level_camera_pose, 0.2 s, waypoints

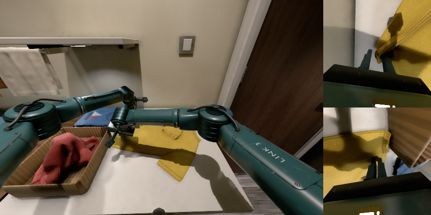R -204 407 406, -29 85 45, -95 -32 -1, 6. L -173 398 574, 0 88 47, 1 47 -88, 30. Base. Head -1 31. Camera 427, 0 52 85, 100 0 0
R449602351471585545405468499006 L457600394500588547501547412030 B500500500 E500500

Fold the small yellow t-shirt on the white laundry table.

R449603351471585544405468499008 L457600394500589547501547411030
